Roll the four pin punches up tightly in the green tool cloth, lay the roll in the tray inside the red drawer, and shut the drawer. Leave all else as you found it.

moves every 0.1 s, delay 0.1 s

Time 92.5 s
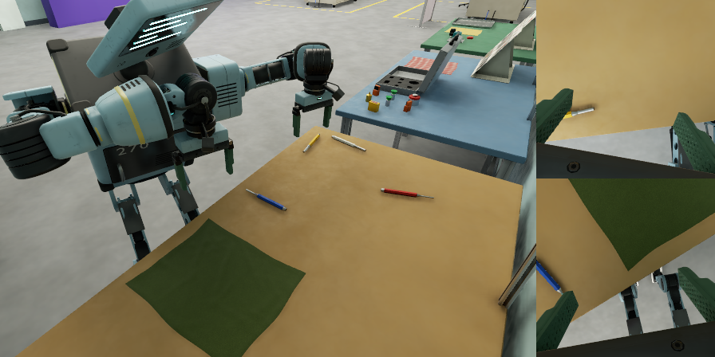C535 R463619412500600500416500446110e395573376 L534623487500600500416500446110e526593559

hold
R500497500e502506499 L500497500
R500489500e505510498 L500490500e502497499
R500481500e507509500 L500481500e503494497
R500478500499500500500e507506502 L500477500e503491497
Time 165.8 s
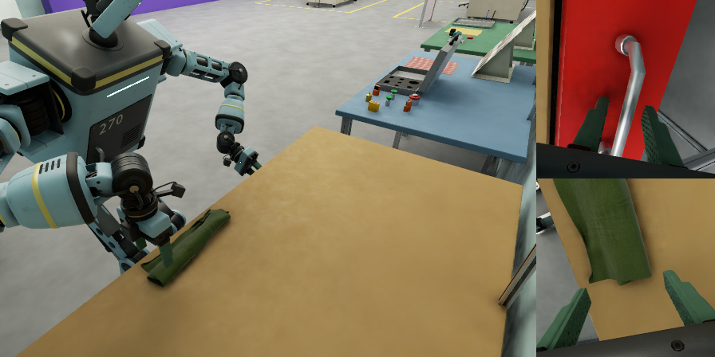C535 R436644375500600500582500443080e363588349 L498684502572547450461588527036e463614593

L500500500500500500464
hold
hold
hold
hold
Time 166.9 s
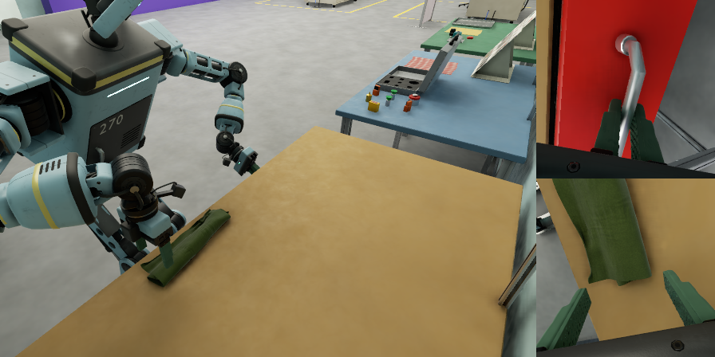C535 R436644375500600500582500443080e362588349 L497684503572547450461588526012e463614594

L452500531e482496523
L450500532e482495522
L452500530e481496521
L452500530e480496520
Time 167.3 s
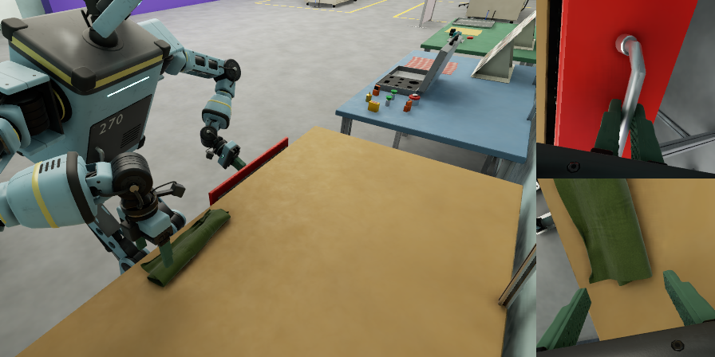C535 R436644375500600500582500443080e362588349 L480684515573546450462589526012e455613603

L450500530e480496518
L450499530e481497516
L450499529e482497515
L450499529
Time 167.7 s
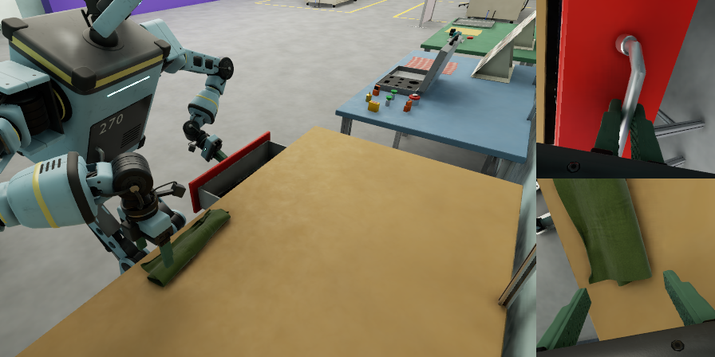C535 R436645375500600500582500443080e363588349 L459684530573546450462589526012e447611611

L451499528
L458499522
L468498515
L481498506
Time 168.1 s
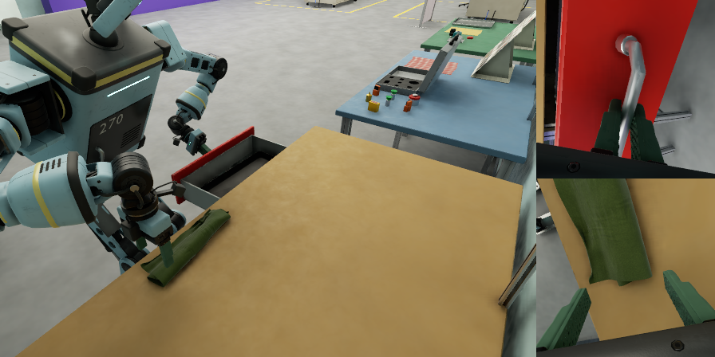C535 R436644375500600500582500443080e363588349 L442684542573547450462589526012e440610616

hold
hold
hold
L496498495500501500522
hold
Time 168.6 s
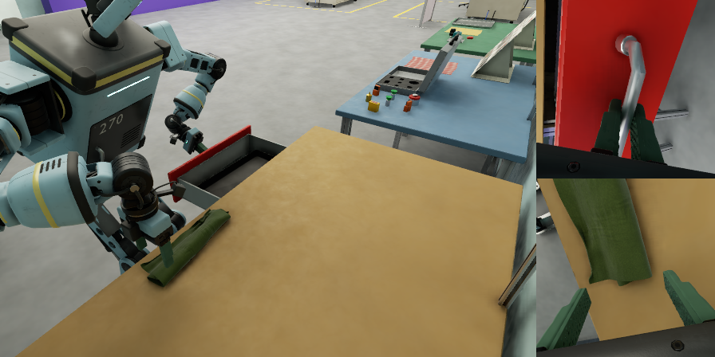C535 R436644375500600500582500443080e362588349 L440684544573547451461588526012e438610617

hold
hold
L497493509e490488510
L491478523
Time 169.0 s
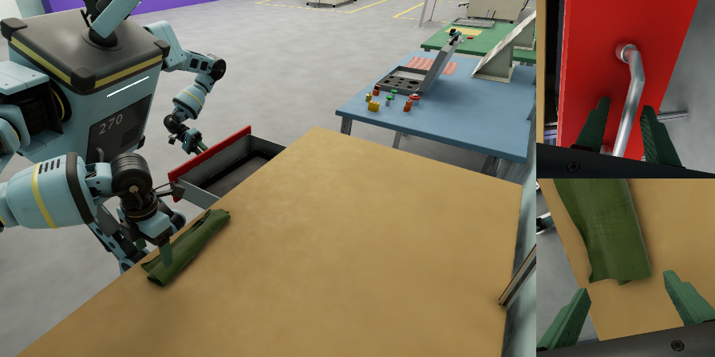C535 R436644375500600500582500443080e362588349 L438684543573547450461588527034e438611617

L495466537499500499500
L510460542498501497500
L524460543498501497500
L532460540498500497500
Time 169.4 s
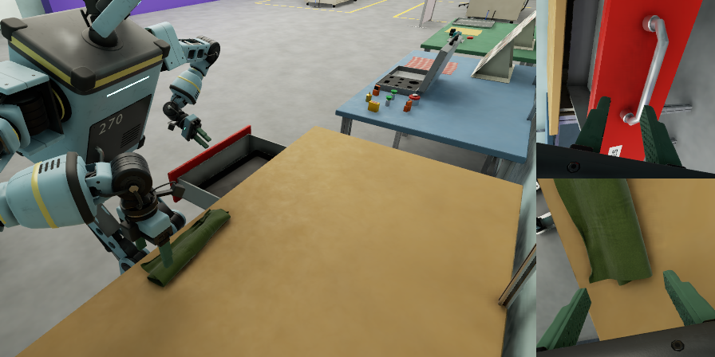C535 R436644375500600500582500443080e362588349 L438671556574545449463589526034e432590625

L540468525
L551481502
L559492484
L561498475501499501500
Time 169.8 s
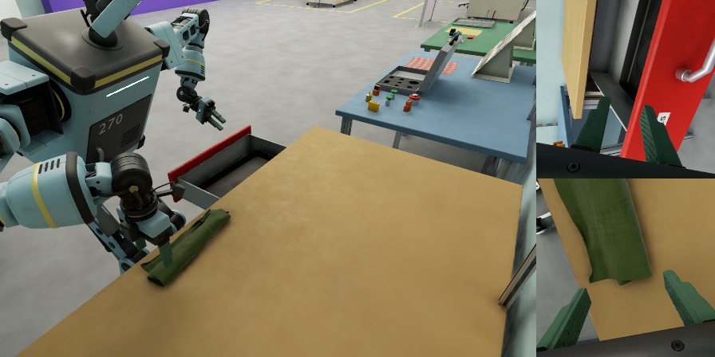C535 R436644375500600500582500443080e362588349 L456658566574542448466591524034e424565627

L557499470502499502540
L549499466503499504540
L541499464504500505538
L530498464504500506500
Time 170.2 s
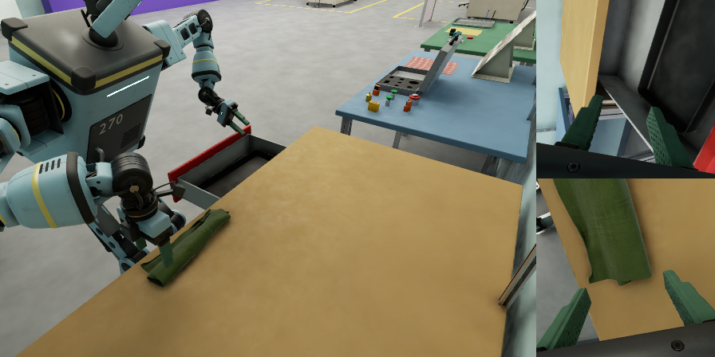C535 R436644375500600500582500443080e363588349 L479657554573546450462589526056e427570627

L521497465504500507500
L517498466505499507500
L513498466505499507500
L509498466506500508500
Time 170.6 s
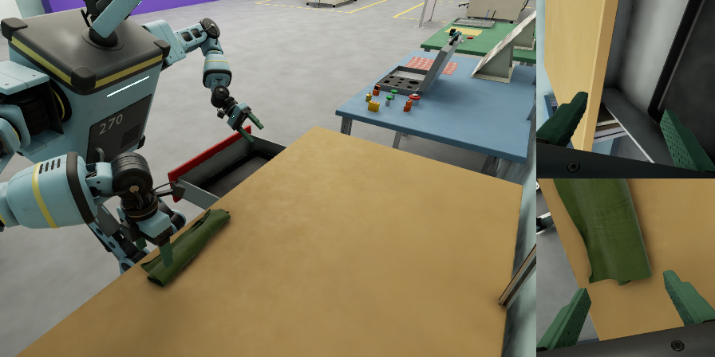C535 R436644375500600500582500443080e363588349 L489656540569554452455584531080e434580625

L508498465506500509500
L507498461507499510500
L507497450508499513500
L505496441509500514500e551546446
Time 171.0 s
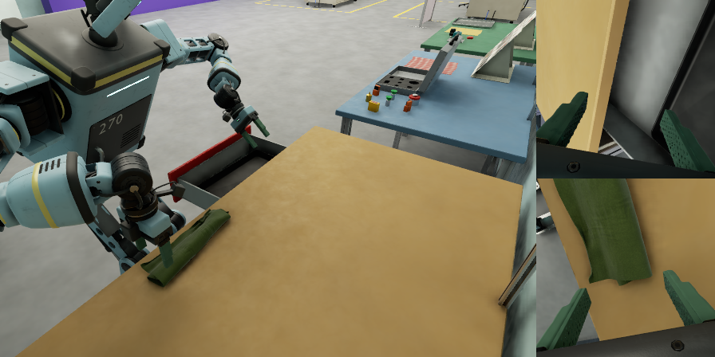C535 R436644375500600500582500443080e363588349 L494655523561568459444574538080e445595618

L500495436510500514500e554538433
L493494435510500514500e550529424
L486493437508500513500
L482493438508500511500
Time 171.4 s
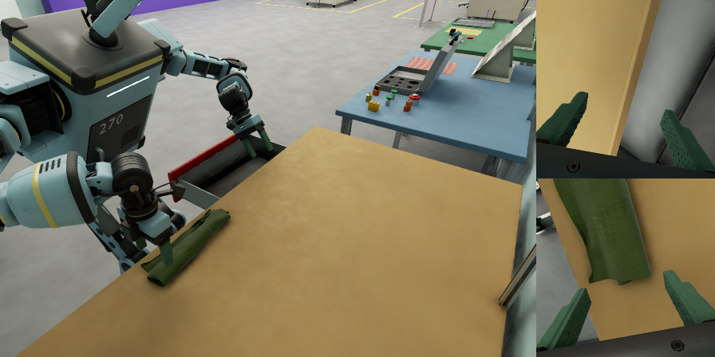C535 R436644375500600500582500443080e363588349 L494652497545584469431554548080e466612591

L480493438507500510500
L479494438507500510500
L478494438507500511500
L478493438507500511500
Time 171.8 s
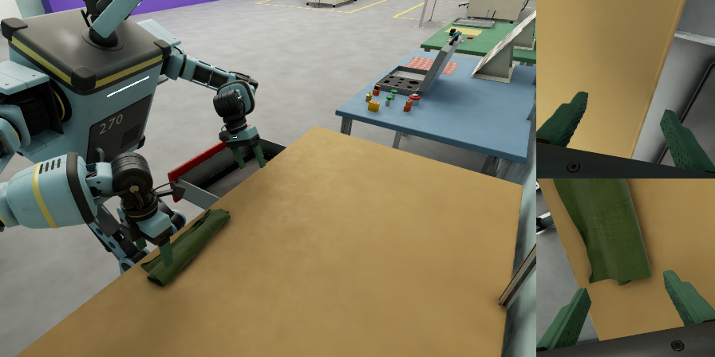C535 R436644375500600500582500443080e363588349 L487650474532592478424539552080e476616557

L477492438506500510500
L477492439506500510500
L478493439507500510500e484482429
L479493441507500509500e479478433
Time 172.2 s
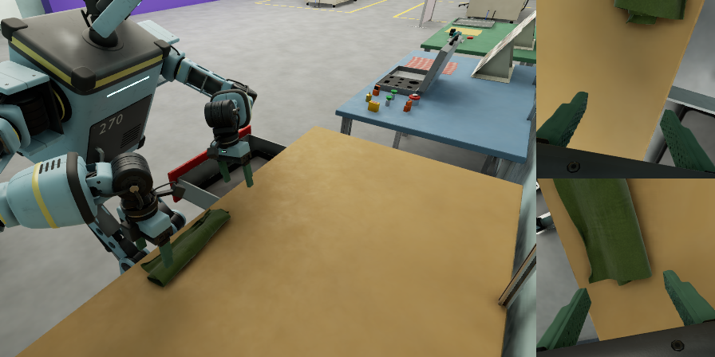C535 R436644375500600500582500443080e363588349 L476646444515598489419519556080e475613524

L481493448505500508500e476477441
L483494453504500508500e474473448
L489496467503500506500e480476463
R500500500 L496498485
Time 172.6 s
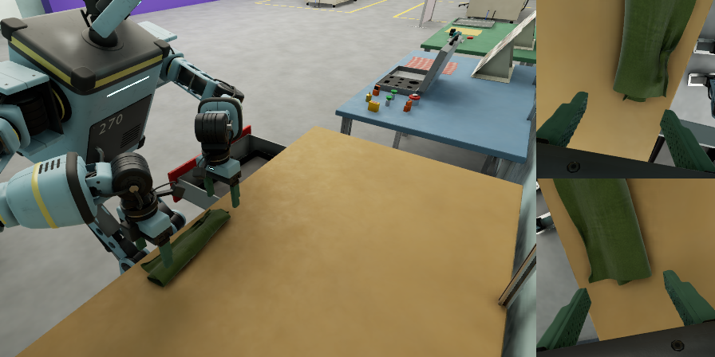C535 R436644375500600500582500443080e363588349 L467643421502600499418502557080e464603498

L501500497
hold
hold
hold
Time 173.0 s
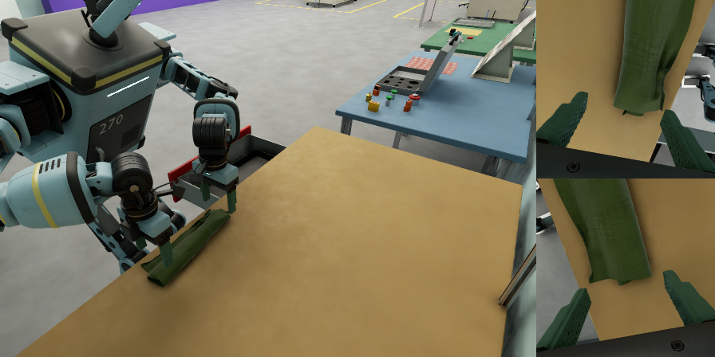C535 R436644375500600500582500443080e363588349 L466643418500600500418499557080e462600494

R502509500500500500492 L498508502500500500492
R504517500 L496517505
R505521499 L495522506
R505520499 L495520505
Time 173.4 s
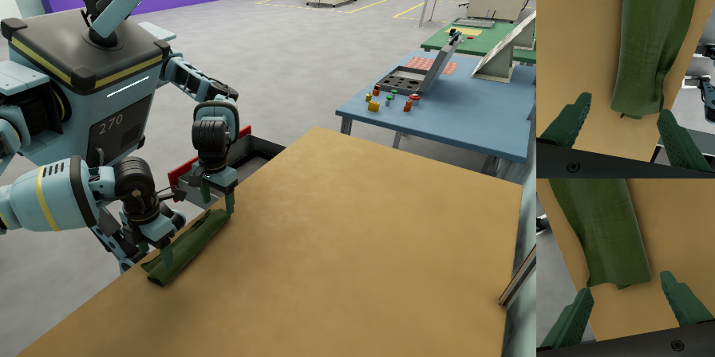C535 R436647375500600500582500443074e363589349 L465645418500600500418500557073e462602495

R503519500e504503501 L496519503
R501518500 L499518501
R500517500 L500518501
R500516500500500500460 L500515500500500500460
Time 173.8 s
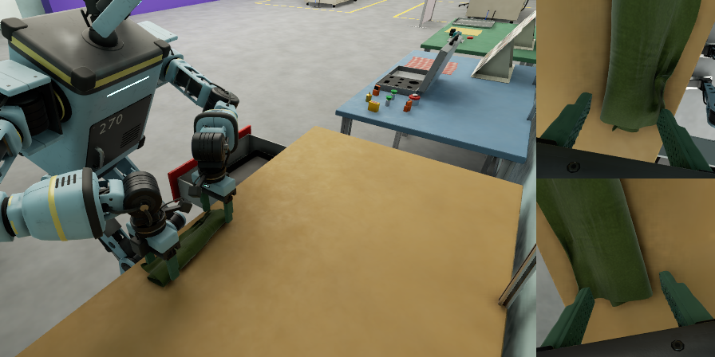C535 R438656374500600500582500443072e365591350 L464655420500600500418500557072e462607497

R500509500500500500460 L500509500500500500460
R500502500500500500460 L500503500500500500460
R500499500500500500460 L500499500500500499460
R500499500500500500490 L500499500500500500490
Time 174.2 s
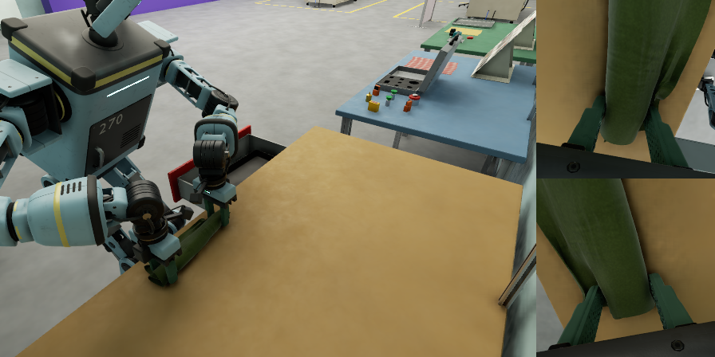C535 R438660375500600500582500443051e365593350 L464659420500600500418500557042e461609497

R500499500500500500490 L500499500500500500490
R500498500500500500490 L500499500500500500492
R500498500500500500490 L500498500500500500494
R500499500500500500493
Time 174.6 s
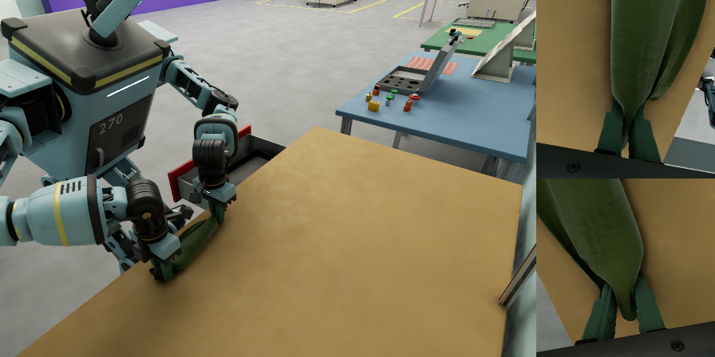C535 R438660375500600500582500443013e365593350 L463658420500600500418500557008e461609497

R500499499500500500491 L501499500
R500498500500500500492
L500498500
hold
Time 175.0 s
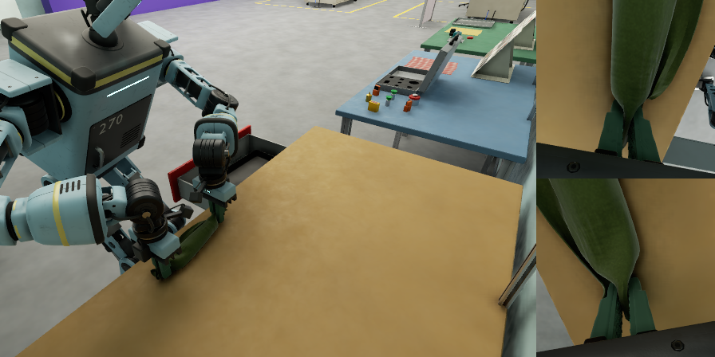C535 R438659375500600500582500443009e365593350 L464658420500600500418500557007e461609497

hold
hold
hold
hold
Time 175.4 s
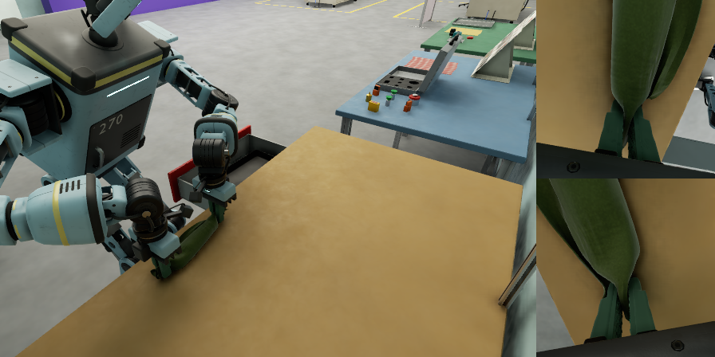C535 R438659375500600500582500443009e365593350 L464658420500600500418500557007e461608497

R500486500 L500485501
R500472504 L501472504
R503471519 L505471519
R507481536 L509480536e524499533
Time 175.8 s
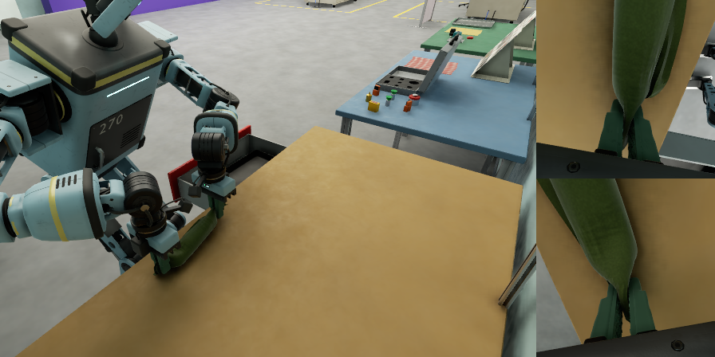C535 R438653375500600500582500443009e365591350 L464652420500600500418500557007e462606497

R511490550500500500500 L512490549e530498547
R512496557 L513498556e529500554
R511500559e540504513 L513501559e527495559
R511501559e543504517 L513500560e523493560
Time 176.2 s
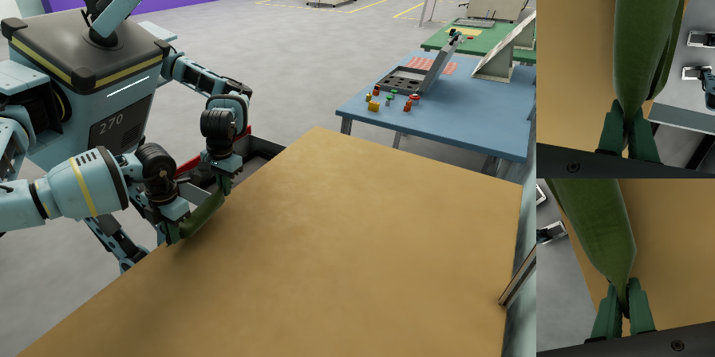C535 R441648391500600500582500443009e377591353 L468647436500600500418500557007e474606515

R512501559e544505521 L514499559e516496560
R511501559e544507525 L513501559e509501559
R511501559e544507529 L513501559e504500559
R511501559e543507533 L513501559e501499559
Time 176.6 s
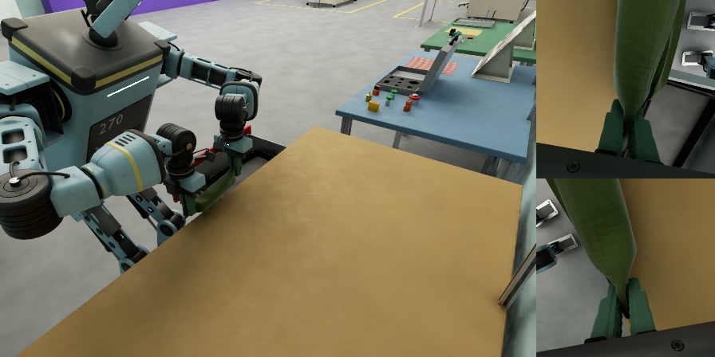C535 R447649420500600499582500443009e396594362 L474647464500600500418500557007e481605540

R512501559e542506537 L514501559e496498559
R512501558e539505540 L513501558e492496559
R512501558e536504543 L513500558e488493558
R512501559e534504547 L513500558e484492557
